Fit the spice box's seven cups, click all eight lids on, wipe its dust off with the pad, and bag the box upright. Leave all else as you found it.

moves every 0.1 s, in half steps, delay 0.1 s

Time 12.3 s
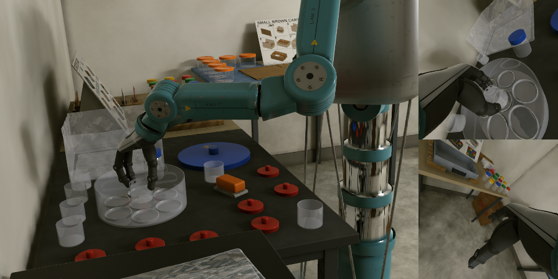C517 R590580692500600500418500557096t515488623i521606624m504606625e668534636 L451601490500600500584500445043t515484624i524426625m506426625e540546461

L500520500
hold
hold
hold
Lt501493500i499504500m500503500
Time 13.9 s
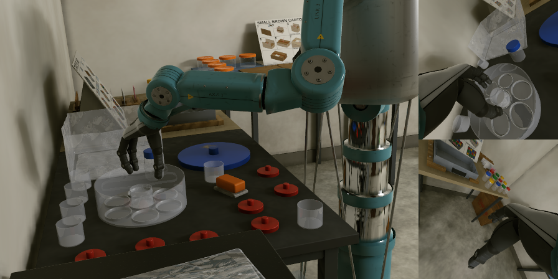C517 R590580692500600500418500557096t515488623i521606624m504606625e668534636 L457591488501600502578501437061t515491625i524416625m506416625e542543456

L596486463507536493500
L599496463506538492500
L599498463506538492500
L601498464506536492500
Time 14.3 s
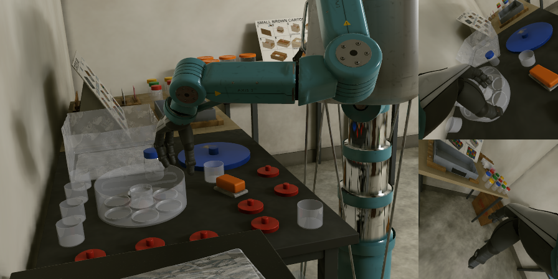C517 R590580692500600500418500557096t515488623i521606624m504606625e668534636 L480588479507600505555500417062t515492625i524415625m506415625e557535446

L601498464506536492500
L599500463504536491500
L599500463502536489500
L599498463502536489500
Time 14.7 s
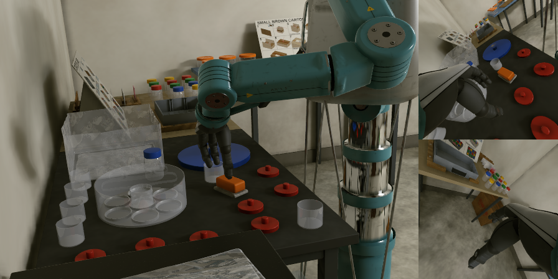C517 R590580692500600500418500557096t515488623i521606624m504606625e668534636 L501587471514599505532500405062t515492625i524415625m506415625e568529442

L601498464502536489500e545482501
L600500465502536489500e545490508
L599502467501536491500e541482503
L597504466499536490500e538472497
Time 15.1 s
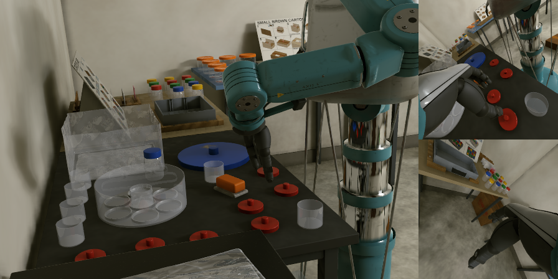C517 R590580692500600500418500557096t515488623i521606624m504606625e668534636 L520587465521598502509500400062t515492625i524415625m506415625e576526442

L586514468499534490500
L570526474498528492500
L543532485499520494500
L519530493499512497500
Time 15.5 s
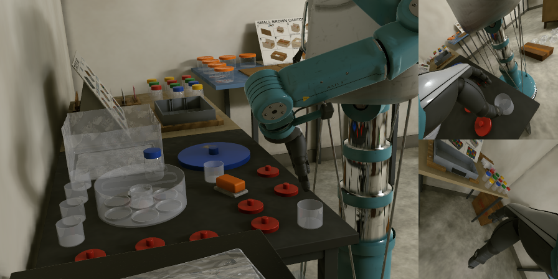C517 R590580692500600500418500557096t515488623i521606624m504606625e668534636 L537591458526596496486500401062t515492625i524415625m506415625e583521442

L504520498
hold
hold
hold
L498530499t500495500i500505500m500505500
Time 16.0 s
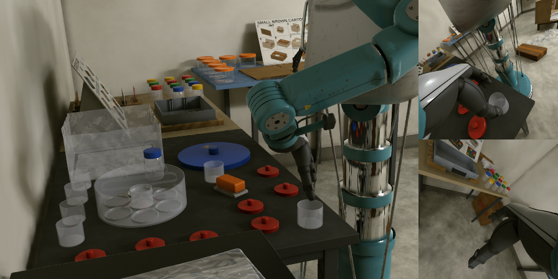C517 R590580692500600500418500557096t515488623i521606624m504606625e668534636 L539594458527596495483500402062t515492625i524415625m506415625e582522442

L498558499
L498556499m500505500
L498538499t500496500i500505500m500505500
L500518500t500496500i500505500m500505500
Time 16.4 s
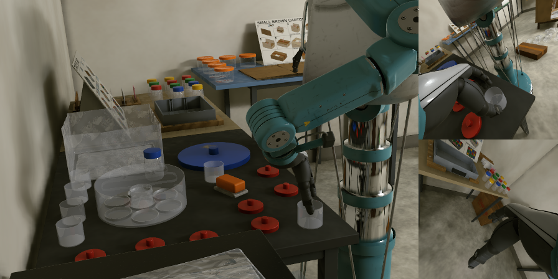C517 R590580692500600500418500557096t515488623i521606624m504606625e668534636 L538604458527596496483500402052t515487625i524420626m506420625e579527444

L500506500498500499500t500496500i500505500m500505500
Lt500496500i500505500m500505500
Lt500499500i500501500m500501500
Lt500495499i500502499m500501499
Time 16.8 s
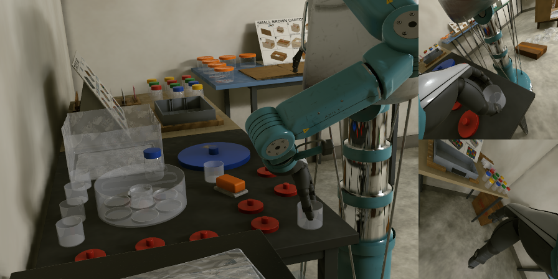C517 R590580692500600500418500557096t515488623i521606624m504606625e668534636 L538605458527596495483500402045t515485625i524425626m506425625e578527444

Lt500490498i500503499m500502499
Li500504499m500503499
L499496502t501491499i499505499m500505499
L496480502i499506499
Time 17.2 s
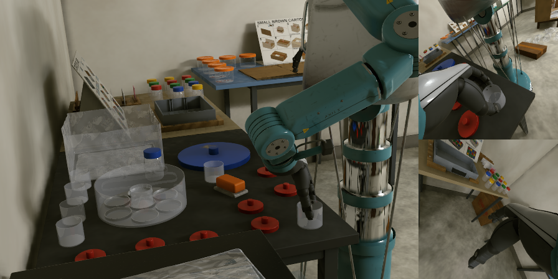C517 R590580692500600500418500557096t515488623i521606624m504606625e668534636 L538605458527596495483500402044t515483624i524425625m506424625e578527444

L488462504
L462452513i500505500
L436452525
L414460532500502500500
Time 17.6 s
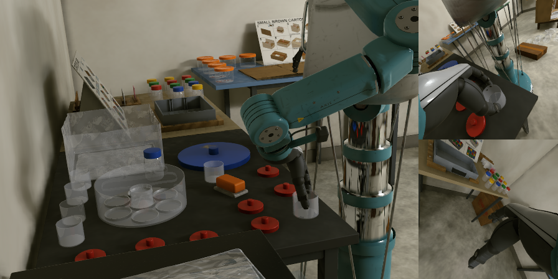C517 R590580692500600500418500557096t515488623i521606624m504606625e668534636 L533597460527596495483499402043t515484624i524425625m506425625e575525442

L405470535
L399476536502502501500
L398478538
L400478539500502500500
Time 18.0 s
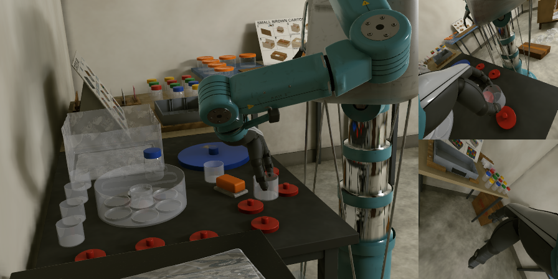C517 R590580692500600500418500557096t515488623i521606624m504606625e668534636 L512591467527596495481500402043t515484624i524425625m506425625e556529441

L401478537
L401476537
L399476536502502501500
L399480536
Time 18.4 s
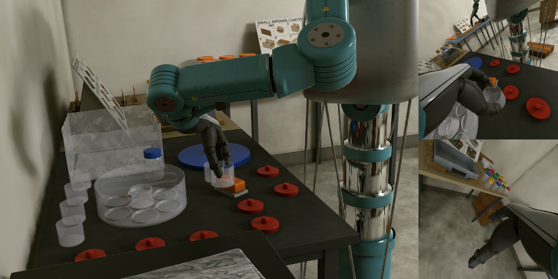C517 R590580692500600500418500557096t515488623i521606624m504606625e668534636 L494587475527596494480500402043t515484624i524425625m506425625e540530443

L401482537
L410490534
L422502530
L449516519499502502500
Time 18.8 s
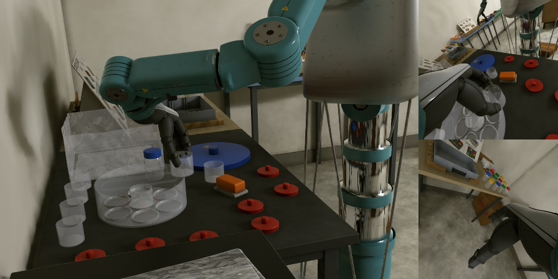C517 R590580692500600500418500557096t515488623i521606624m504606625e668534636 L471583483528596495479500402043t515484624i524425625m506425625e516528454

L475524510
L493518503
hold
L500500500
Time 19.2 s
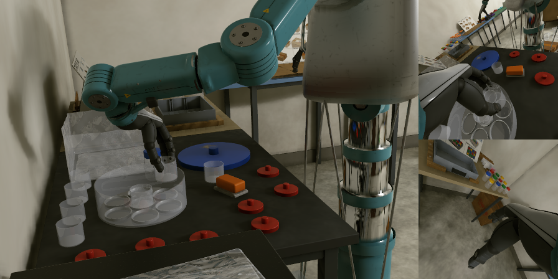C517 R590580692500600500418500557096t515488623i521606624m504606625e668534636 L466587485527596494478500402043t515484624i524425625m506425625e512529457

hold
L499504502
L499526502
L499548502
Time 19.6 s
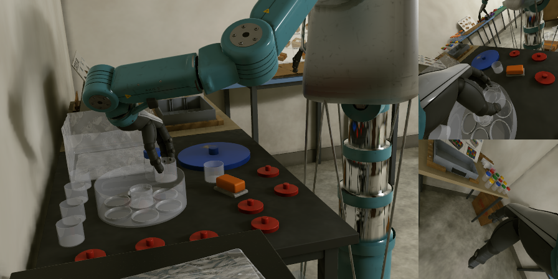C517 R590580692500600500418500557096t515488623i521606624m504606625e668534636 L466589485527596494479500402043t515484624i524425625m506425625e512529458

L502558501
L502556501
L500546500
L500534500
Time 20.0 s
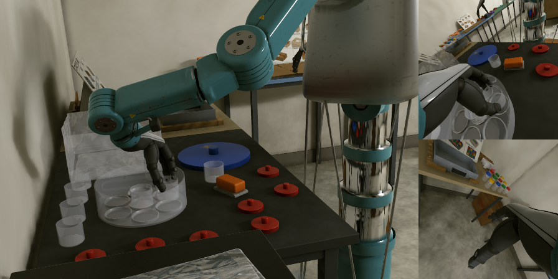C517 R590580692500600500418500557096t515488623i521606624m504606625e668534636 L466600485527596494479500402043t515484624i524425625m506425625e510532464

L500524500
L500518500
L500510500
hold
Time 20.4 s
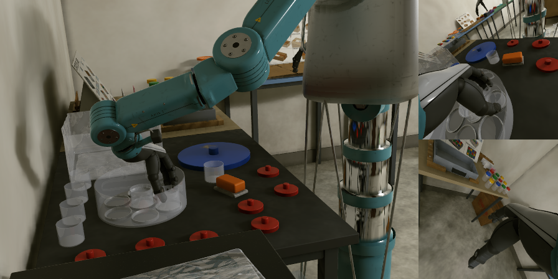C517 R590580692500600500418500557096t515488623i521606624m504606625e668534636 L466604485527596494479500402043t515484624i524425625m506425625e509533466

hold
Lt501493499i499504499m500503499
L498500499t500498500i500501500m500501500
Lt500501500i500499500m500499500
L500498500t500501500i500498500m500498500
Lt500502500i500498500m500498500
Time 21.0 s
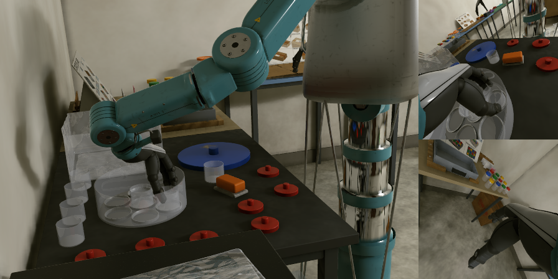C517 R590580692500600500418500557096t515488623i521606624m504606625e668534636 L466604485527596494478500402046t515485624i524424625m506424625e509533466

L500496500t500502500i500497500m500497500
L500480500t500505500i500493500m500495500
L501460503502500501500t500506500i500492500m500493500
L510442514502498504500m500494500
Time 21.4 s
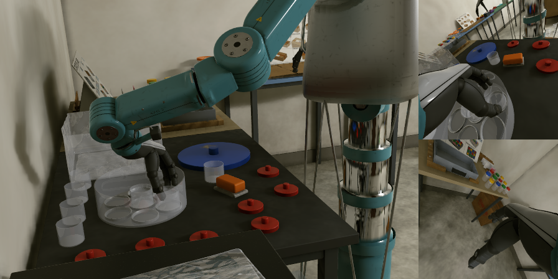C517 R590580692500600500418500557096t515488623i521606624m504606625e668534636 L466600485527596494478500402056t515490624i524418626m506419625e511532463

L522434529502498508500t500502500
L542446552502498511500
L555464572504498515500
L562480584504498515500
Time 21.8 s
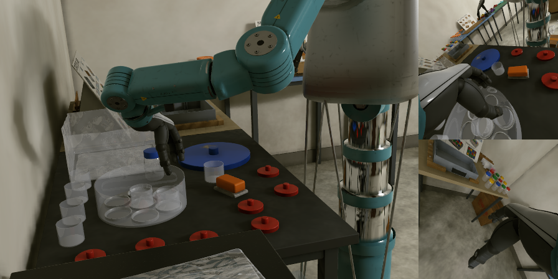C517 R590580692500600500418500557096t515488623i521606624m504606625e668534636 L472590493520598495480499402061t515492624i524415625m506415625e519532455

L562488587504498515500
L564496588504498515500
L562502584504498515500
L555512572504498515500
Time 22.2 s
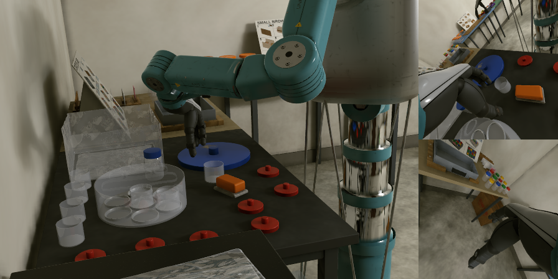C517 R590580692500600500418500557096t515488623i521606624m504606625e668534636 L485588512508600497481499402062t515492624i524415625m506415625e531537452

L544522560504498512500
L528528538504500508500
L513530516502500504500
L503520502
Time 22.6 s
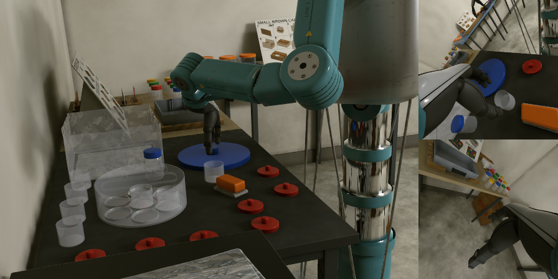C517 R590580692500600500418500557096t515488623i521606624m504606625e668534636 L493593523500600500483500402062t515492624i524415625m506415625e540542455

Le506506506
hold
hold
L499532502t500496500i500503500m500503500
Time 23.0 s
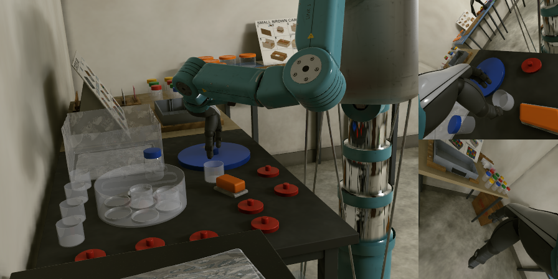C517 R590580692500600500418500557096t515488623i521606624m504606625e668534636 L493594523500600500483500402062t515492624i524415625m506415625e541543456

L499560502t500494500i500505500m500505500
L499556502t500494500
L500536500t500495500i500505500m500505500
L500518500t500496500i500505500m500505500
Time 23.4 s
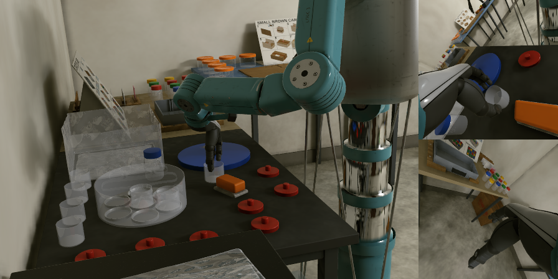C517 R590580692500600500418500557096t515488623i521606624m504606625e668534636 L493605523500600500483500402050t515486624i524420625m506420625e541545459

L500506500t500496500i500505500
Lt500496500i500505500m500505500
Lt500499500i499501500m500500501
Lt500495500i499502500m500501500
Lt501491499i499504499m500503499
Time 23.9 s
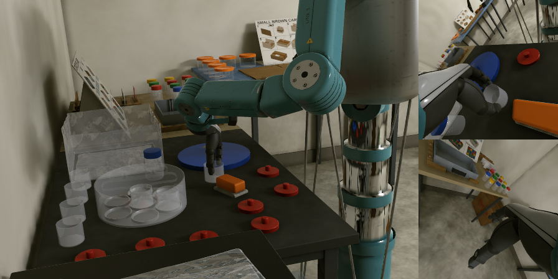C517 R590580692500600500418500557096t515488623i521606624m504606625e668534636 L493605523500600500483500402046t515484624i524424626m506424626e541545459

hold
L500498500t501490499i500506499m500505499
L498482499500498500500
L495464497502494501500
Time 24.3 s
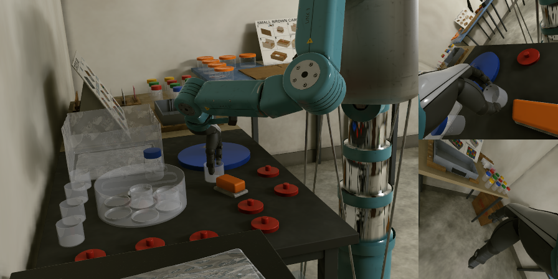C517 R590580692500600500418500557096t515488623i521606624m504606625e668534636 L493605523500600500483500401044t515483624i524424625m506424625e541545459

L488454492502482501500
L481454485500472500500
L473454480498466499500e518496491
L467458473500462500500
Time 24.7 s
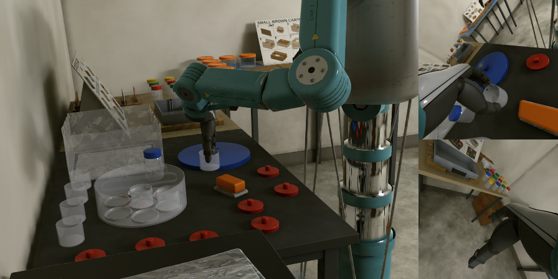C517 R590580692500600500418500557096t515488623i521606624m504606625e668534636 L489594520500600500501500400043t515483625i524424625m506424625e544543455

L462462470500460500500
L461464469500462500500
L458468470500462500500
L456472469500462500500
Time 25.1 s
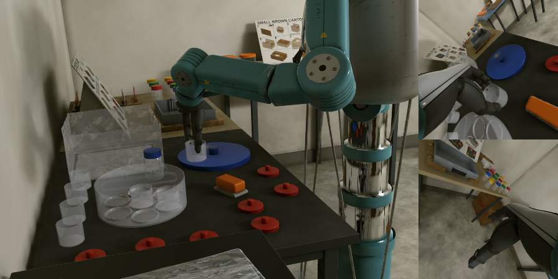C517 R590580692500600500418500557096t515488623i521606624m504606625e668534636 L480586513500600500530500404043t515483625i524424625m506425625e546543454

L454476467500462500500
L453480466499462502500
L451486462499460502500
L452494464500462500500
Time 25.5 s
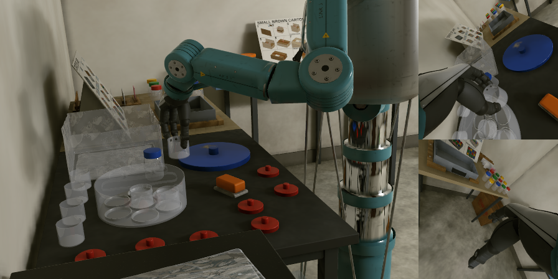C517 R590580692500600500418500557096t515488623i521606624m504606625e668534636 L472582507500600500552500415043t515483625i524424625m506425625e546543455

L459506468500466500500
L468518476500470500500
L483524486499478502500
L493524496499488502500
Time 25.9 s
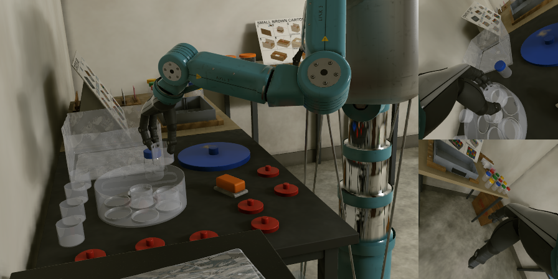C517 R590580692500600500418500557096t515488623i521606624m504606625e668534636 L463585501500600501572501431043t515483625i524424625m506425625e546545458

L498516499
Le502508508
L500500500
hold
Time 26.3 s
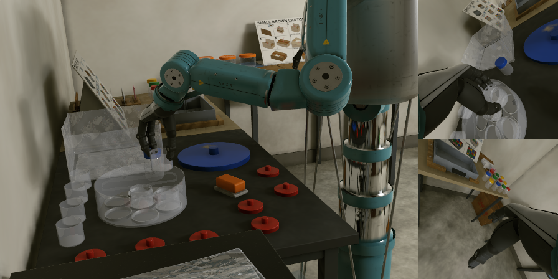C517 R590580692500600500418500557096t515488623i521606624m504606625e668534636 L463587501500600500574501432043t515483625i524424625m506425625e546546459

L500504500
L501526498
L501548498
L501558498
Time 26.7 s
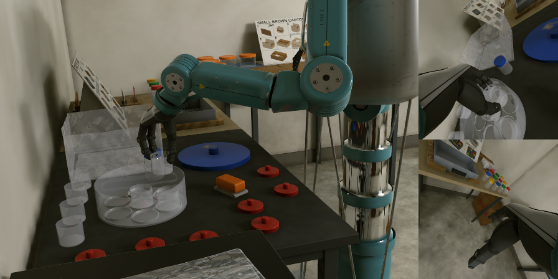C517 R590580692500600500418500557096t515488623i521606624m504606625e668534636 L463592500500600500574500432043t515483625i524424625m506425625e547548461

L500556500
L500546500
L500534500
L500524500
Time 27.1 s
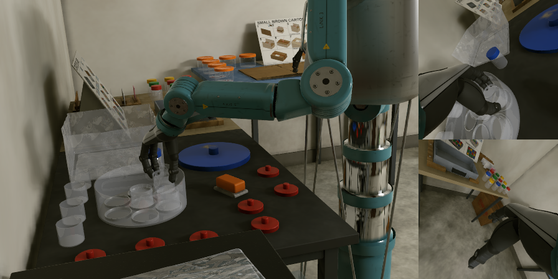C517 R590580692500600500418500557096t515488623i521606624m504606625e668534636 L463602500500600500574501432043t515483625i524424625m506425625e548549463

L500518500
L500510500
hold
hold
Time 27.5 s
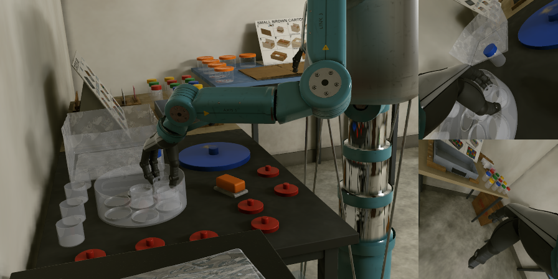C517 R590580692500600500418500557096t515488623i521606624m504606625e668534636 L463604500500600500574500432045t515484625i524423626m507424625e548549464

hold
Lt500493499i500504500m500503499
L500500500t500498500i500501500m500501500
Lt500501500i500499500m500499500
Lt500501500i500499500m500499500
L500500500t500502500i500498500m500498500
L500496500t500502500i500498500m500498500
L500480500t500506500i500494500m500495500
L498462499t500507500i500493500m500493500
L489444495497498501500m500494500
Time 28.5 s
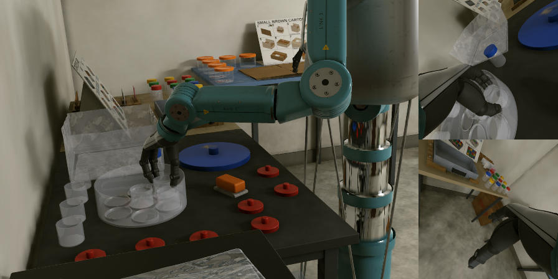C517 R590580692500600500418500557096t515488623i521606624m504606625e668534636 L463601500499600500574501432054t515488625i525419626m507420625e548549462

L474436488495498504500i499497500
L448446477493498507500t500501500
L426462468490498508500
L413478461489498509500
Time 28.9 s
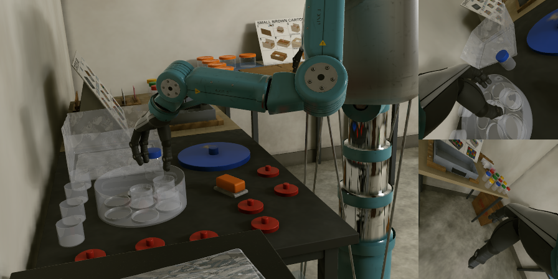C517 R590580692500600500418500557096t515488623i521606624m504606625e668534636 L457591498497600497574500433062t515492625i524415626m507415625e543547460

L411490460489498509500e436486510
L412494459489498509500
L411496460489498509500
L409500459489498509500
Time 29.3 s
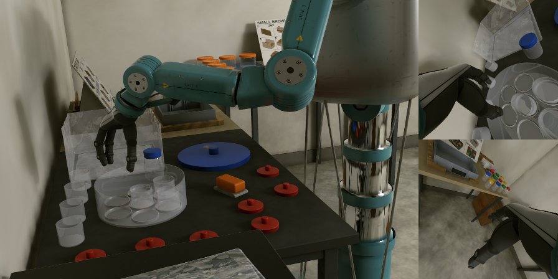C517 R590580692500600500418500557096t515488623i521606624m504606625e668534636 L436588488490599488575500434062t515492625i524415626m507415625e525542462

L414504460491498511500
L427514466492498509500
L443524474493498507500
L467530485494498506500
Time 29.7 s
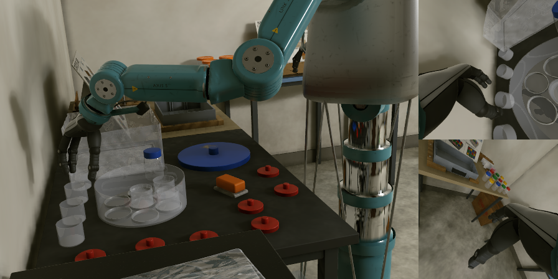C517 R590580692500600500418500557096t515488623i521606624m504606625e668534636 L420589480485597482576500435062t515492625i524415626m507415625e515538465

L486528496495500504500
L497518501
hold
hold
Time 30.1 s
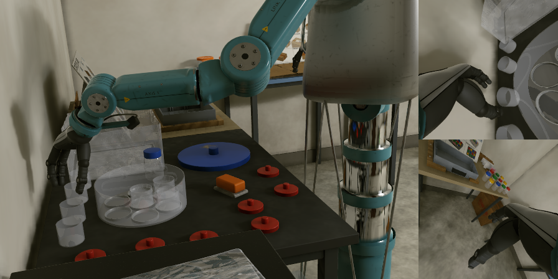C517 R590580692500600500418500557096t515488623i521606624m504606625e668534636 L415594478482596479576500436062t515492625i524415626m507415625e511537469

hold
L500532500t500496500i500504500m500505500
L500560500
L502558501t500496500i500504500m500505500
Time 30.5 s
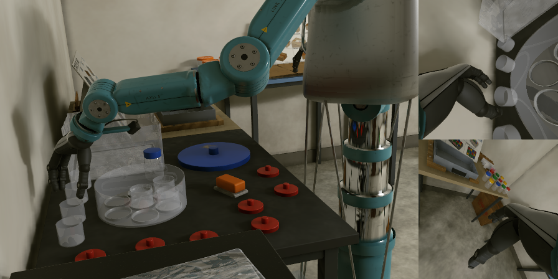C517 R590580692500600500418500557096t515488623i521606624m504606625e668534636 L416598478483596479577500436059t515491625i524417626m507417625e511537470

L500538500t500496500i500505500m500505500
L500520500t500496500i500505500m500505500
L500506500t500496500i500505500m500505500
Lt500496500i500505500m500505500
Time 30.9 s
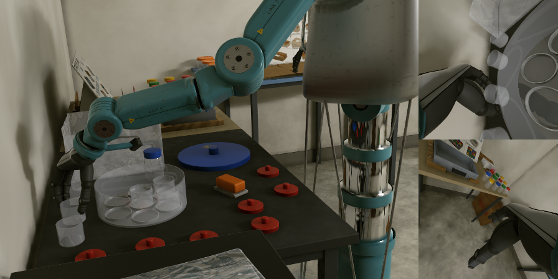C517 R590580692500600500418500557096t515488623i521606624m504606625e668534636 L416606478482596479576500436047t515486625i523423626m507424625e509538474

Lt500501500i500505500m500501500
Lt500500499i500501500m500501500
Lt500495499i500501499m500502499
Lt501489499i500502499m500504499
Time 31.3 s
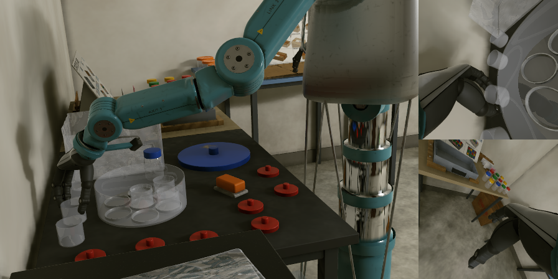C517 R590580692500600500418500557096t515488623i521606624m504606625e668534636 L416605478482596479576500436046t515486624i524425626m507425625e509538474

L500496500i500504499m500505499
L500480500t500490499i500505500
L500460500500498500500m500506499
L503440499500492500500
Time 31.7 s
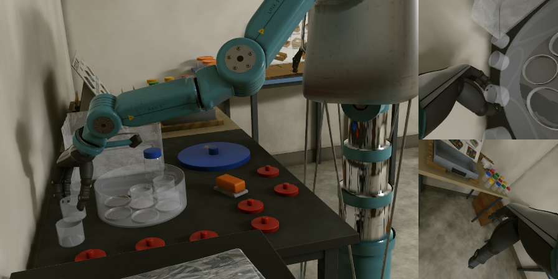C517 R590580692500600500418500557096t515488623i521606624m504606625e668534636 L416601478482596479577500436043t515484624i524425626m507426625e510538472

L507428500500484500500i499505499
L520426499500476500500e534510474
L537434498500468500500e545520479
L560454496500464500500e559528484
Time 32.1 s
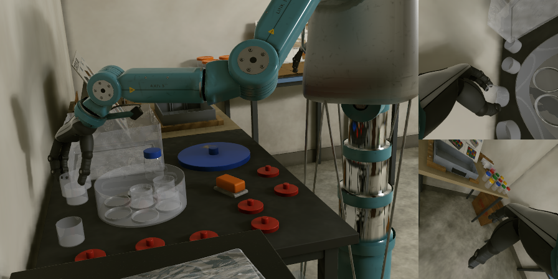C517 R590580692500600500418500557096t515488623i521606624m504606625e668534636 L419588478485596476585500447043t515484624i524426625m507426626e515539467

L574472494500464500500
L581486494500464500500
L581492494500464500500
L581496494501464498500
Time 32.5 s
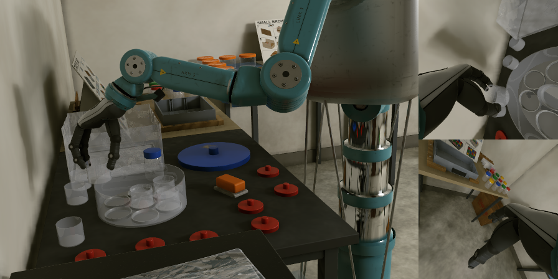C517 R590580692500600500418500557096t515488623i521606624m504606625e668534636 L435582476492596473596500471043t515484624i524426625m507426626e529545464

L581500494501464498500
L571510494500468500500
L558518495500472500500
L535524497501480498500
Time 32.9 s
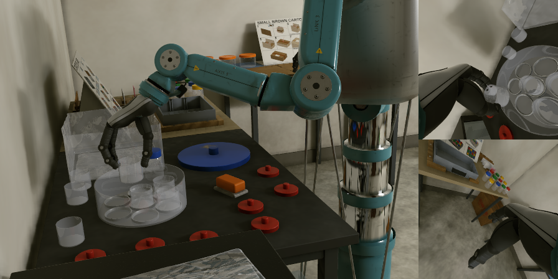C517 R590580692500600500418500557096t515488623i521606624m504606625e668534636 L452583475499596473600501498043t515484624i524426625m507426626e545552469

L516526501499490497500
L504518501498496499500
hold
hold
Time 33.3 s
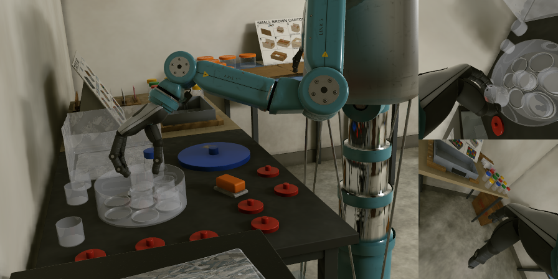C517 R590580692500600500418500557096t515488623i521606624m504606625e668534636 L455587475501596472600500503043t515484624i524426625m507426626e547553471

hold
L497526498
L495550497
L498562499
L500558500
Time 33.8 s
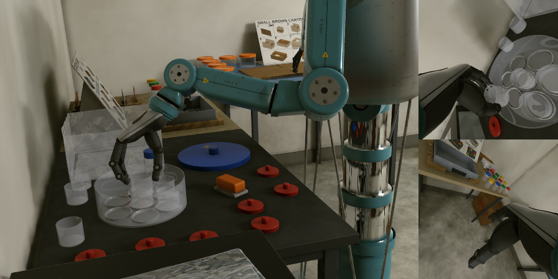C517 R590580692500600500418500557096t515488623i521606624m504606625e668534636 L454592474501596472600500503043t515484624i524426625m507426626e548554472

L500546500
L500532500
L500524500
L499518502
